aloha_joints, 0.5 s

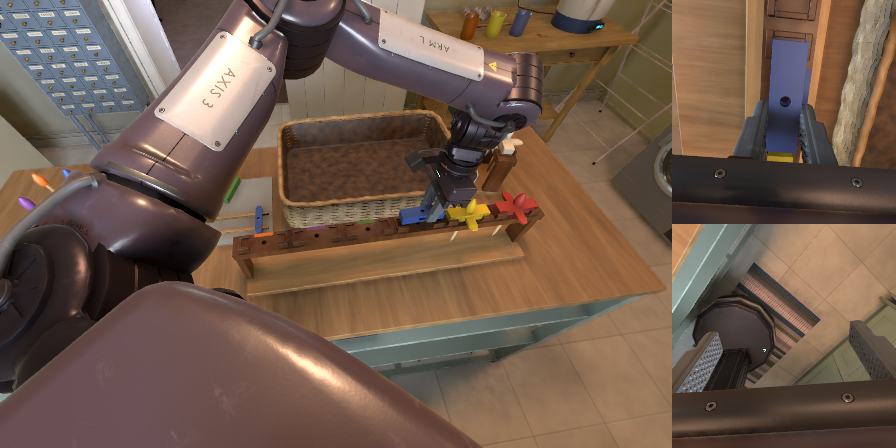R joints 141 50 -142 94 -79 29 122, 496 -366 1175, 0 0 -100, 0 -100 0, 110. L joints 109 14 -123 77 -74 26 105, 540 114 1056, -8 8 -99, 71 71 0, 25. Torso joints 839. Base. Head 36 54. Camera 116 42 1542, 47 35 -81, 59 -80 0
[1.906, 0.240, -2.139, 1.351, -1.285, 0.448, 1.840, 0.23, 2.454, 0.874, -2.472, 1.638, -1.382, 0.506, 2.137, 1.00, 0.839, 0.000, 0.000, 0.000, 0.635, 0.946]

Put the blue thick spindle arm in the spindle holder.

[1.893, 0.244, -2.141, 1.349, -1.273, 0.437, 1.839, 0.00, 2.454, 0.874, -2.472, 1.638, -1.382, 0.506, 2.137, 1.00, 0.839, 0.000, 0.000, 0.000, 0.635, 0.946]
